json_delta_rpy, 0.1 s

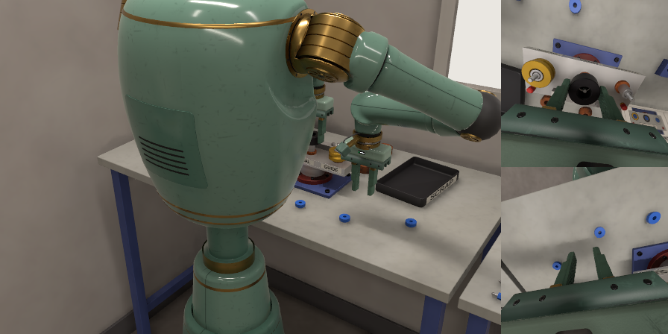R 297 -196 111, 0 0 -100, 0 100 0, 32. L 423 34 146, 0 0 -100, 0 100 0, 51. Base. Camera -816 -722 798, 70 55 -46, 61 -79 -3

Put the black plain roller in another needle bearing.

{"left": {"position": {"x": -0.3, "y": 0.3, "z": -0.9}, "grip": 0.38}}
